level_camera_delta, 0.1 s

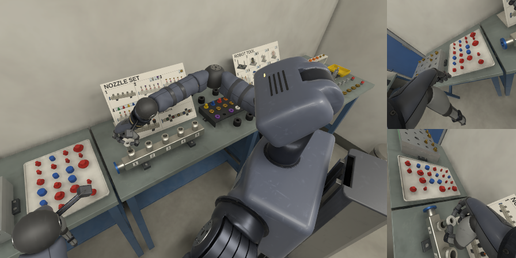R -256 618 540, 0 100 0, -97 0 25, 12, tips 17 28 106, 18 65 108, 6 45 65, -10 41 58, -21 41 52. L -360 593 208, 0 100 0, 83 0 -56, 96, tips 15 12 123, 21 -106 124, 4 -106 125, -13 -107 122, -28 -104 102. Base. Camera 761, 1 70 71, 100 -1 0

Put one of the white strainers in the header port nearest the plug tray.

R501505501500500500488t500502499i501496498m500499501r500500500l501499501 L500500500 B500500500
